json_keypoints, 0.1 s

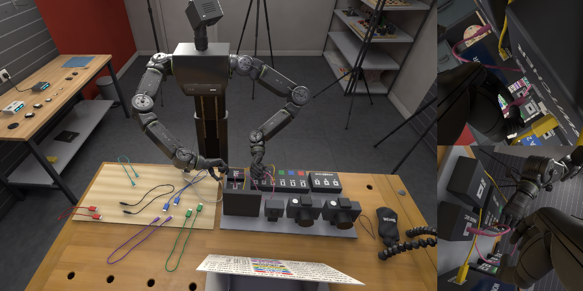R 562 145 132, 49 68 -54, -78 62 8, 9, tips 14 24 91, 15 55 91, 5 36 62, -8 34 56, -18 33 50. L 521 318 87, 73 63 -26, -64 77 6, 1, tips 16 -28 90, 16 -44 92, 6 -38 52, -9 -36 47, -19 -35 43. Base. Camera 1220 202 925, -73 -9 -68, -9 100 -4
{"right": {"points": [502.9, 63.3, 197.2, 572.7, 136.5, 131.1, 550.5, 154.2, 133.4], "thumb": [14.3, 24.2, 90.5], "index": [14.6, 54.5, 91.4], "middle": [5.4, 36.1, 61.9], "ring": [-8.4, 33.8, 55.7], "little": [-18.0, 32.7, 49.9]}, "left": {"points": [433.5, 242.9, 118.7, 514.6, 326.3, 87.5, 527.8, 310.5, 86.4], "thumb": [16.5, -27.7, 90.4], "index": [15.8, -43.9, 92.1], "middle": [5.7, -37.9, 52.0], "ring": [-8.9, -36.0, 47.1], "little": [-18.6, -35.2, 42.5]}, "base": [0.0, 0.0, 0.000]}

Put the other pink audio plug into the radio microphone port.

{"right": {"points": [502.9, 63.2, 197.2, 572.6, 136.5, 131.0, 550.4, 154.2, 133.4], "thumb": [14.1, 23.8, 90.3], "index": [14.0, 54.5, 91.1], "middle": [5.4, 36.2, 62.0], "ring": [-8.4, 33.9, 56.2], "little": [-17.9, 33.4, 49.4]}, "left": {"points": [433.4, 242.3, 111.7, 514.9, 326.2, 82.9, 527.9, 310.6, 81.6], "thumb": [17.0, -34.1, 87.4], "index": [17.1, -38.7, 89.2], "middle": [5.7, -37.9, 51.9], "ring": [-9.1, -36.2, 47.1], "little": [-18.2, -35.2, 42.4]}, "base": [-0.2, 0.1, 0.000]}
